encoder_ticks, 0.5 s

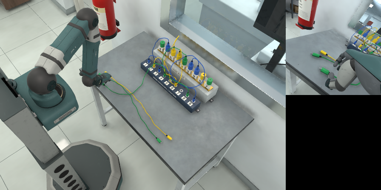R joints -17 70 131 -61 21, 408 132 828, 2 23 -97, 100 0 2, 13, tips 17 27 106, 17 67 107, 7 44 74. Torso joints 805. Base. Camera -70 -766 2125, 38 42 -82, 73 -68 -1
1858,2846,3536,1355,2290,13,17,27,106,17,67,107,7,44,74,805,0,0,2048

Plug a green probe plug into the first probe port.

1854,2874,3543,1294,2430,13,17,27,107,17,67,107,7,44,75,805,0,0,2048
